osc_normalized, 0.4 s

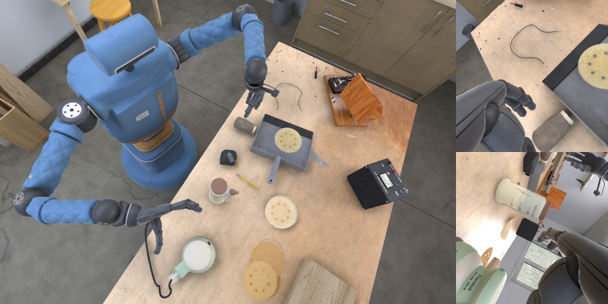R 693 -266 167, 97 -1 -25, 1 100 1, 96, tips 17 -36 106, 32 130 107, 6 131 107, -20 131 104. L 542 246 139, 10 -42 -90, 20 -88 43, 75, tips 17 -1 124, 28 -92 125, 6 -93 124, -17 -93 121. Camera 795 -246 919, -22 34 -91, 73 68 7

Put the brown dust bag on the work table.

done
